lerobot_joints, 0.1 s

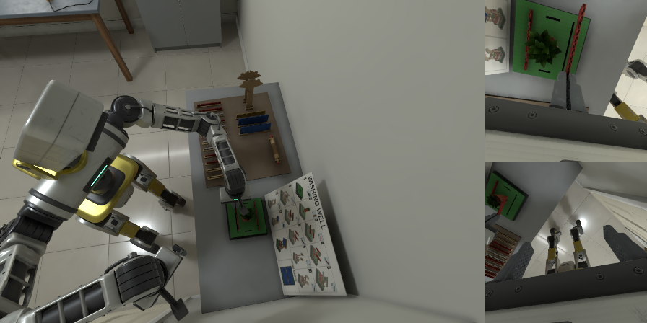R joints 132 28 -106 80 -56 101 -125, 450 -143 449, 0 0 -100, -10 -100 0, 110. L joints 57 32 -52 92 64 -98 -10, 500 151 157, 10 -15 -98, -84 -55 0, 3. Torso joints 461. Base. Camera 584 -62 1123, -13 38 -92, 91 42 4
{"right_j1.pos": 131.6, "right_j2.pos": 28.2, "right_j3.pos": -106.1, "right_j4.pos": 79.9, "right_j5.pos": -55.5, "right_j6.pos": 101.3, "right_j7.pos": -124.7, "right_grip.pos": 100, "left_j1.pos": 57.0, "left_j2.pos": 32.4, "left_j3.pos": -51.8, "left_j4.pos": 92.2, "left_j5.pos": 63.9, "left_j6.pos": -98.0, "left_j7.pos": -10.3, "left_grip.pos": 2, "t1.pos": 460.7, "forward.pos": 0.0, "left.pos": 0.0, "turn_left.pos": 0.0}

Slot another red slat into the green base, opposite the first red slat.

{"right_j1.pos": 131.6, "right_j2.pos": 28.3, "right_j3.pos": -106.1, "right_j4.pos": 79.9, "right_j5.pos": -55.5, "right_j6.pos": 101.3, "right_j7.pos": -124.7, "right_grip.pos": 100, "left_j1.pos": 53.6, "left_j2.pos": 32.1, "left_j3.pos": -53.3, "left_j4.pos": 90.5, "left_j5.pos": 61.1, "left_j6.pos": -93.4, "left_j7.pos": -12.3, "left_grip.pos": 0, "t1.pos": 460.6, "forward.pos": -0.3, "left.pos": 0.0, "turn_left.pos": 0.0}
